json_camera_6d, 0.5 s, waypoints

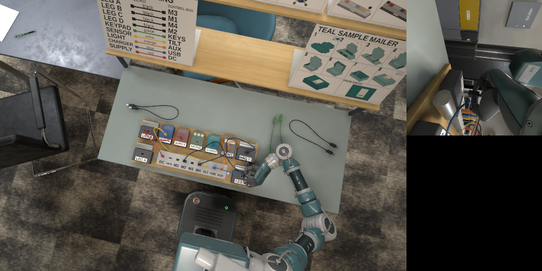R 183 189 1190, -84 7 55, -14 94 -32, 1, tips 14 35 106, 18 57 110, 7 46 62, -10 43 56, -22 42 50. Base. Camera 2155, -1 -16 -99
{"arm": {"position": [0.183, 0.189, 1.190], "rotation": [0.532, 0.343, 0.774, -0.135, 0.937, -0.322], "gripper": 0.001, "thumb": [0.014, 0.035, 0.106], "index": [0.018, 0.057, 0.110], "middle": [0.007, 0.046, 0.062], "ring": [-0.010, 0.043, 0.056], "little": [-0.022, 0.042, 0.050]}, "base": [0.000, 0.000, 0.000]}

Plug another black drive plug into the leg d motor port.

{"arm": {"position": [0.183, 0.186, 1.171], "rotation": [0.531, 0.343, 0.775, -0.134, 0.937, -0.322], "gripper": 0.000, "thumb": [0.019, 0.049, 0.100], "index": [0.021, 0.043, 0.101], "middle": [0.007, 0.046, 0.061], "ring": [-0.010, 0.044, 0.055], "little": [-0.022, 0.043, 0.050]}, "base": [0.000, 0.000, 0.000]}
